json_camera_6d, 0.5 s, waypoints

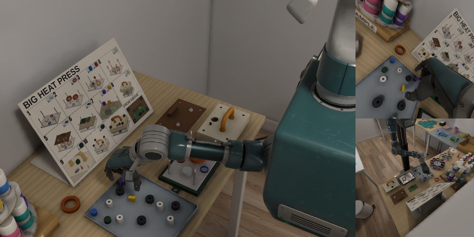R -152 179 1210, 2 72 69, -90 -29 33, 46, tips 15 5 125, 15 89 126, 6 44 74, -10 40 66, -21 39 60. Base. Camera 1024, -1 -75 -66
{"arm": {"position": [-0.152, 0.179, 1.210], "rotation": [-0.442, 0.629, -0.640, -0.896, -0.291, 0.334], "gripper": 0.046, "thumb": [0.015, 0.005, 0.125], "index": [0.015, 0.089, 0.126], "middle": [0.006, 0.044, 0.074], "ring": [-0.010, 0.040, 0.066], "little": [-0.021, 0.039, 0.060]}, "base": [0.000, 0.000, 0.000]}

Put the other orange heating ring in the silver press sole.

{"arm": {"position": [-0.311, 0.211, 1.217], "rotation": [-0.268, 0.645, -0.716, -0.964, -0.179, 0.199], "gripper": 0.047, "thumb": [0.015, 0.004, 0.124], "index": [0.015, 0.089, 0.126], "middle": [0.006, 0.044, 0.074], "ring": [-0.010, 0.040, 0.066], "little": [-0.021, 0.039, 0.060]}, "base": [0.000, 0.000, 0.000]}
